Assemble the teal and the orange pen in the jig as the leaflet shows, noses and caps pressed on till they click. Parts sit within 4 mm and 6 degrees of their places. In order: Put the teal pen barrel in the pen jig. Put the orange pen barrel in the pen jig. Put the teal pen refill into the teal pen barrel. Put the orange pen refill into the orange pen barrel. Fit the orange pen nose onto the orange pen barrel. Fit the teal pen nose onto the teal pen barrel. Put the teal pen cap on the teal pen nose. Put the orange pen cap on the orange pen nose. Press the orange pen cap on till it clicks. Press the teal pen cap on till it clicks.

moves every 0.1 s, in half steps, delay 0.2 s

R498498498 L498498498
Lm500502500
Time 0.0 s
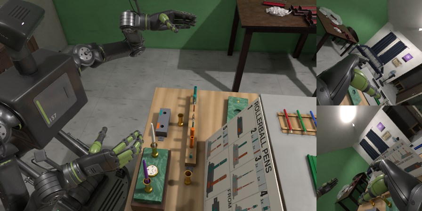C544 R466630353540499592589476461096t515488623i521606624m504606625r487607622l472604602e382701318 L520602459577507437437501423096t515512623i521394624m504394625r487393622l472396602e462657517

Li498500500m500519499r500511501l500502501
Li496500500m500544485r500542494l502524507
Li495500500m502555462r502563467l506554496
Lm502541456r503551448l507561468
Li498500500m502518469l505539455
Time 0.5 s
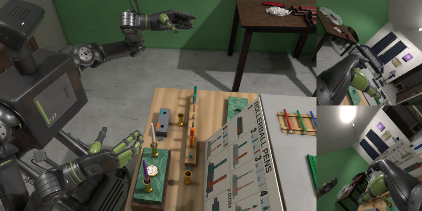C544 R466630353540499592589476461096t515488623i521606624m504606625r487607622l472604602e382701318 L520602458577507437437501422080t515512623i517394624m504439609r488437614l474423609e462657517

Ll501512464
Lm500501494l500500486
Lm500500495r500499495l501500495
Ll501499497
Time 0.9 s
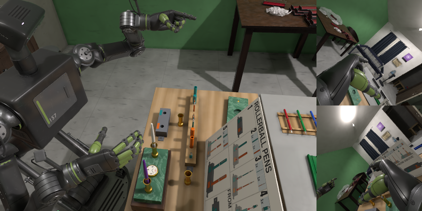C544 R466630353540499592589476461096t515488623i521606624m504606625r487607622l472604602e382701318 L520602458577507437437501422071t515512623i516395624m506457578r490461571l478462563e462657517

L498498494504502500500r500500498l501500498
L499496486510504499500r500500499l500499499
L497496480514506499500l500499499
L498498472520508497500
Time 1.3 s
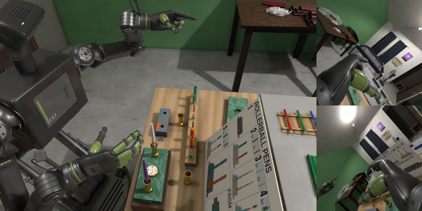C544 R466630353540499592589476461096t515488623i521606624m504606625r487607622l472604602e382701318 L520602457576509436436504423071t515512623i516395624m506456574r490460567l479462560e462656517

L496498466526512498500
L497500462530514498500
L497502460536514497500
L497506460540514497500e504468504
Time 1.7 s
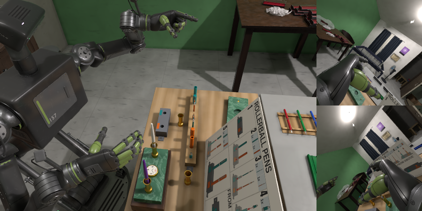C544 R466630353540499592589476461096t515488623i521606624m504606625r487607622l472604602e382701318 L520603450571521433430518431071t515512623i515395624m506456574r490460566l479461560e463652518

L497508462542516497500e497464512
L498514466546516495500e493464514
L500518472548516495500e491466513
L501520480548516497500e487464517
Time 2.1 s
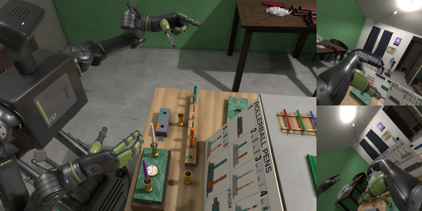C544 R466630353540499592589476461096t515488623i521606624m504606625r487607622l472604602e382701318 L520606442565541436424539449071t515512623i515395624m506456574r490460566l479461560e463645519

L501524486548514497500e485464519
R498500500 L502528496546514497500e481468519
Re498500500 L506530504546514499500e476472520
L507532513544512499500e475478518
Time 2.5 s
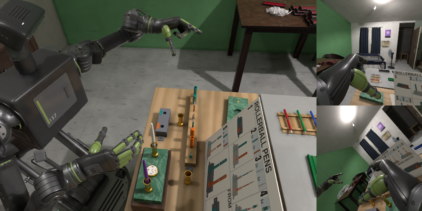C544 R466630353540499592589476461096t515488623i521606624m504606625r487607622l472604602e382700318 L521612440559562448420555474071t515512623i515395624m506456574r490460566l479461560e460637523

Re498498500 L507532519540512499500e472482520
L506534523536512501500e471488518
Re500500498 L508534527532512502500e470492520
L508534529530512502500
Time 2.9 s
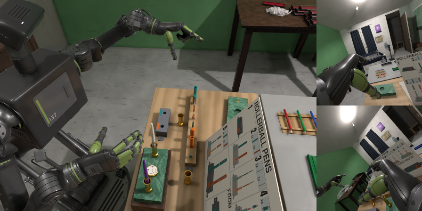C544 R466630354540499592589476461096t515488623i521606624m504606625r487607622l472604602e382700318 L522620445555576464419558499071t515512623i515395624m506456574r490460566l479461560e454633527

L506530529526512502500
L504532526522512504500
L504530526518512501500
L504528524516510501500e477508512
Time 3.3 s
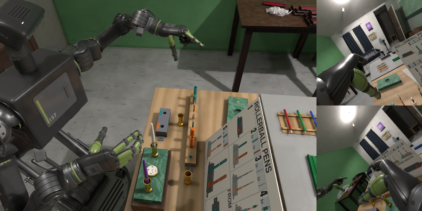C544 R466630354540499592589476461096t515488623i521606624m504606625r487607622l472604602e382700318 L524628451550583475418555518071t515512623i515395624m506456574r490460566l479461560e448633531

L503526518512508501500e481508511
Re502502500 L501522514510508501500e490518505
L501518512508508501500e490516505
L499516510506508500500e490516503
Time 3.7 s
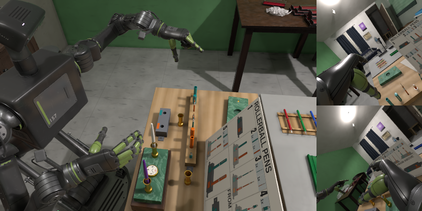C544 R466630354540499592589476461096t515488623i521606624m504606625r487607622l472604602e382701318 L525634456548586479419552528071t515512623i515395624m506456574r490460566l479461560e444635533

Re500502502 L499516508504506502500e494514504
L500510504504504502500
hold
L498500498
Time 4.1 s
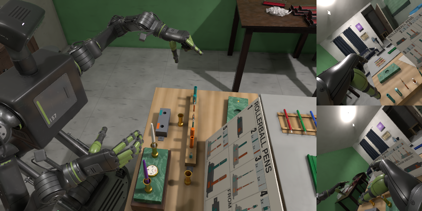C544 R466630354540499592589476461096t515488623i521606624m504606625r487607622l472604602e382701318 L525637458546587480420550534071t515512623i515395624m506456574r490460566l479461560e442637533

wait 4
L498496498
L498496496
L498496496
hold
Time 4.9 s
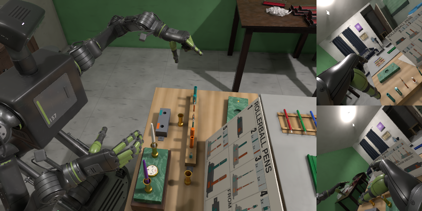C544 R466630354540499592589476461096t515488623i521606624m504606625r487607622l472604602e382701318 L525638458546587480420550534071t515512623i515395624m506456574r490460566l479461560e442637533

hold
L498508498508504501500t500492502i500507502
L500520498516508501500t500488501i500511501
L502532496524512502500t500489501i500512501
L502540494530516502500t500489500i500512500
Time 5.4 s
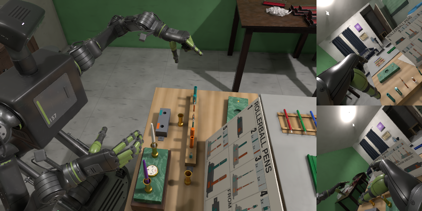C544 R466630354540499592589476461096t515488623i521606624m504606625r487607622l472604602e382701318 L525639458545588483421548538065t515508624i516399625m506456574r490460566l479461560e443637533

L502542494532516502500t500489500i500512500
L502542494532516502500t500488500i500512500
L502542494532516502500t500489500i500512500
L502544494532516502500t500490500i500512500
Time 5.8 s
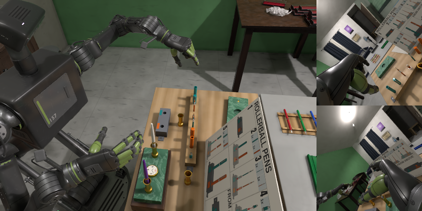C544 R466630354540499592589476461096t515488623i521606624m504606625r487607622l472604602e382701318 L526648458542591498425536555042t515493625i516415625m506456574r490460566l479461560e446636532

L502544496532516502500t500491500i500512500
L502544496532516502500t500491500i500505500
L500546494532516502500t500498500
L500546494530514502500t501488497i501515496m500500499r500500498l500500499
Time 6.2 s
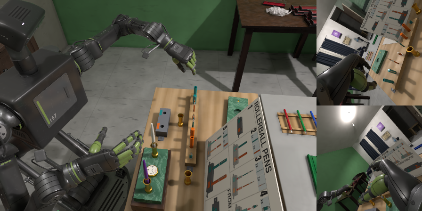C544 R466630354540499592589476461096t515488623i521606624m504606625r487607622l472604602e382701318 L526658458541590514432519571023t515481625i516430626m506457574r490460566l479461560e450634529

L500538496524512500500t500496500i499503500m500500501r500500499l500501500
L498528496518510501500t501486497i501512497m500500499l500500499
L498514498510504501500t502473491i504523491m500500497r500500497l500500498e504494494
Lt499503501i499495501m500500501r500500501l500500501e502494498
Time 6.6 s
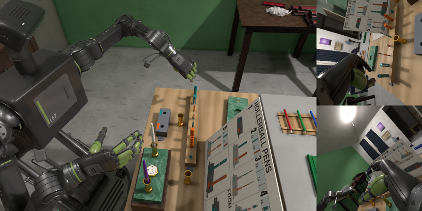C544 R466630354540499592589476461096t515488623i521606624m504606625r487607622l472604602e382701318 L527667458541586528440503580011t516473624i516437624m506457574r490460565l479461559e454634527

Lm500500502l500500501
Li497484504
Lt500506501i498494501
hold
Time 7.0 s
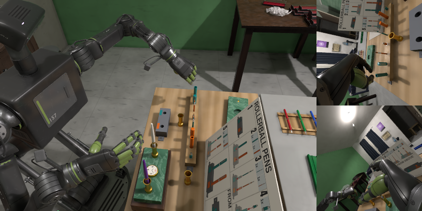C544 R466630354540499592589476461096t515488623i521606624m504606625r487607622l472604602e382701318 L527669458541586530440500580010t515471624i516435625m506457574r490460566l479461559e454633527

hold
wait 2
L506504502500502500500
L514510505
L525522508
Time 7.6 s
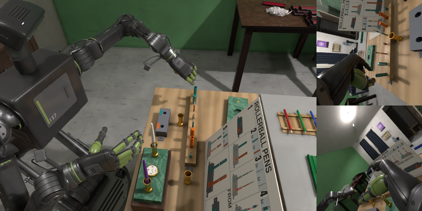C544 R466630354540499592589476461096t515488623i521606624m504606625r487607622l472604602e382701318 L527669458541586530440500580014t515474624i515432626m506457575r490460566l478461559e454633527

L533536510502502500500
L529548510
L520550507
L508538503
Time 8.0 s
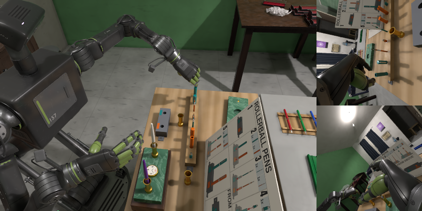C544 R466630354540499592589476461096t515488623i521606624m504606625r487607622l472604602e382701318 L533675460541586530442499581014t515474624i515432626m506457575r490460566l478461559e455634526

L500524500
L496510498
hold
hold
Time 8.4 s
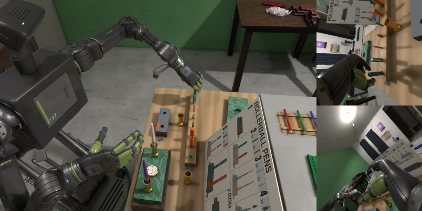C544 R466630354540499592589476461096t515488623i521606624m504606625r487607622l472604602e382701318 L535683461541586530442499581014t515474624i515432626m506457575r490460566l478461559e456634526

Lt500495500i500506500
hold
Lt500495500i500506500
Lt500496500i501506500
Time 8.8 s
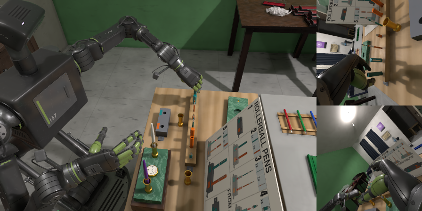C544 R466630354540499592589476461096t515488623i521606624m504606625r487607622l472604602e382701318 L535683461542586530442500581009t515471624i515436626m506457575r490460566l478461559e456634526

Lt500496500i501506500
Lt500496500i501506500
Lt500499499i500503499
Lt500497499i500505498m500500498r500500498l500500499
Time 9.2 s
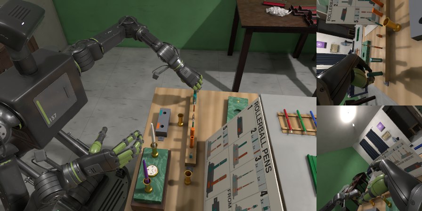C544 R466630354540499592589476461096t515488623i521606624m504606625r487607622l472604602e382701318 L535683461542586530442500581003t515468625i516441626m506457575r490460566l478461559e456634526

Lt500494498i500506498m500500497r500500497l500500498
Lm500500497l501500497
L498498500m500500497r500499498
hold
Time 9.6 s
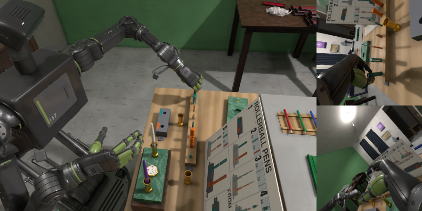C544 R466630354540499592589476461096t515488623i521606624m504606625r487607622l472604602e382701318 L535683461542586530442500581003t515468624i516442626m506456572r490460564l478461557e456634526

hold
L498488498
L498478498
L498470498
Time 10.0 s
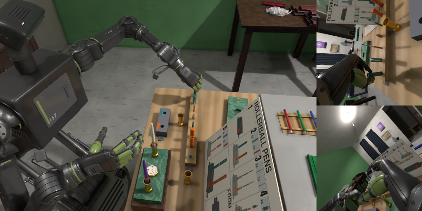C544 R466630354540499592589476461096t515488623i521606624m504606625r487607622l472604602e382701318 L535683461542586530442500581003t515467624i516442626m506456570r490459563l479461556e456634526

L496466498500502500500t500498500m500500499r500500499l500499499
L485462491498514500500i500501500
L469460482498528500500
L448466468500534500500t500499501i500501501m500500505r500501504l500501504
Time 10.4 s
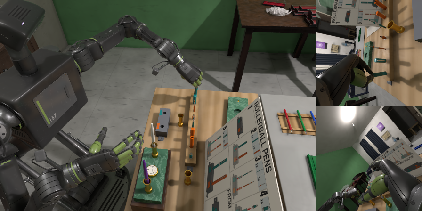C544 R466630354540499592589476461096t515488623i521606624m504606625r487607622l472604602e382701318 L534676460543586528445500584000t515462623i517447625m506456569r490459562l479460556e455634526

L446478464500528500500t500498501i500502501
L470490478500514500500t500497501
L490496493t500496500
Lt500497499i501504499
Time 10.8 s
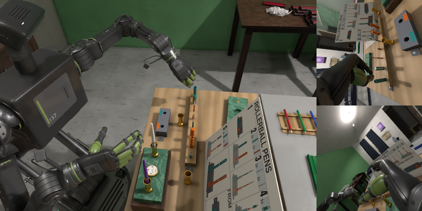C544 R466630354540499592589476461096t515488623i521606624m504606625r487607622l472604602e382701318 L525671454548586519462500593000t515461625i516448626m506456574r491460566l479461559e452634528

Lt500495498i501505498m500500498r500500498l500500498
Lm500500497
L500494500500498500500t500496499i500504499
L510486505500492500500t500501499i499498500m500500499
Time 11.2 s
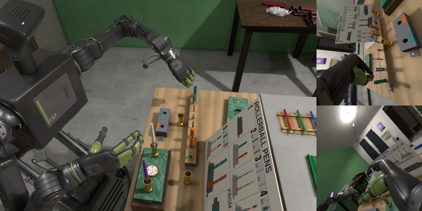C544 R466630354540499592589476461096t515488623i521606624m504606625r487607622l472604602e382701318 L525671454548586519462500593000t515460624i517449625m506456573r491460564l479461558e452634528

L523486514500486500500t500507500i499491500m500500502r499500501l500500501
L538504523502478500500t500510500i498487500m500500503r500500502l500500502
L546522527502472498500r500500502
L536530523500476498500t500505500
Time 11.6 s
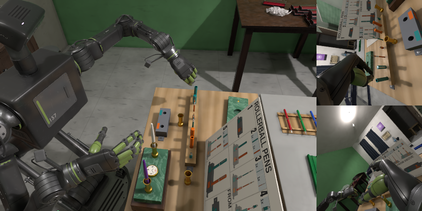C544 R466630354540499592589476461096t515488623i521606624m504606625r487607622l472604602e382701318 L530670457545586524453500588001t515466624i516442625m506456573r490460565l478461559e454634527

L521528514500484500500
L508514505500492500500i500499500
hold
hold
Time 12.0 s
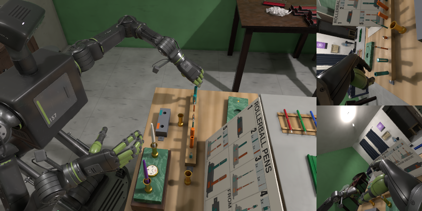C544 R466630354540499592589476461096t515488623i521606624m504606625r487607622l472604602e382701318 L536676461541586530442500581009t515471624i515436626m506456575r490460566l478461560e456634526

hold
hold
L498498500
hold
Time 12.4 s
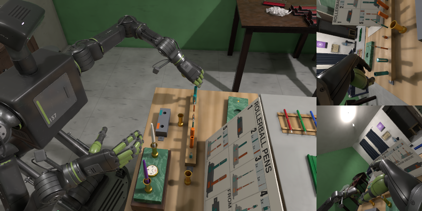C544 R466630354540499592589476461096t515488623i521606624m504606625r487607622l472604602e382701318 L536676461542586530442500581009t515471624i515436625m506456575r490460566l478461560e456634526

L498502500
L496514500
L496524500
L496530500
